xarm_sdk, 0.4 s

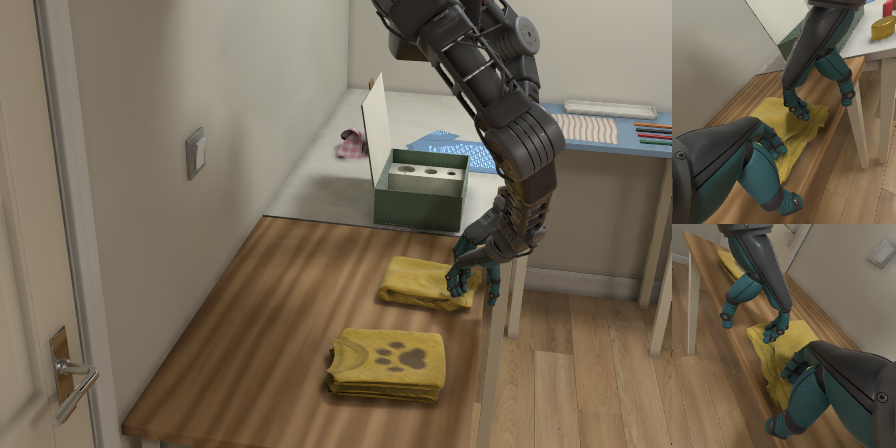R -145 -45 34, -3 -2 -100, 87 50 -3, 59, tips 15 10 125, 21 84 126, 4 84 125, -13 85 122. L -135 79 35, -4 2 -100, -83 56 4, 60, tips 15 -9 124, 21 -84 125, 4 -84 125, -13 -85 122. Base. Camera -72 1683 965, 14 -89 -44, -99 -16 2
right.set_servo_cartesian([-144.8, -45.0, 34.3, -178.3, 0.0, 119.8])
right.set_gripper_position(526)
right.move_thumb(15.0, 9.6, 124.7)
right.move_index(21.1, 84.1, 125.7)
right.move_middle(3.9, 84.0, 125.4)
right.move_ring(-12.9, 84.8, 121.6)
left.set_servo_cartesian([-135.0, 79.4, 35.5, 177.7, -0.5, -124.1])
left.set_gripper_position(530)
left.move_thumb(15.0, -9.3, 124.4)
left.move_index(21.2, -84.1, 125.1)
left.move_middle(4.0, -84.2, 125.0)
left.move_ring(-12.7, -85.1, 121.7)
base.move(0.0, 0.0, 0.0)

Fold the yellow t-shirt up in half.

right.set_servo_cartesian([-145.7, -44.1, 24.5, -178.3, -0.1, 119.8])
right.set_gripper_position(529)
right.move_thumb(15.2, 8.9, 124.9)
right.move_index(21.1, 84.3, 125.7)
right.move_middle(3.8, 83.9, 125.5)
right.move_ring(-12.9, 85.0, 121.7)
left.set_servo_cartesian([-134.5, 79.3, 25.4, 177.6, -0.5, -124.2])
left.set_gripper_position(532)
left.move_thumb(15.2, -8.8, 124.4)
left.move_index(21.1, -84.9, 125.1)
left.move_middle(4.0, -84.7, 125.0)
left.move_ring(-12.7, -84.9, 121.7)
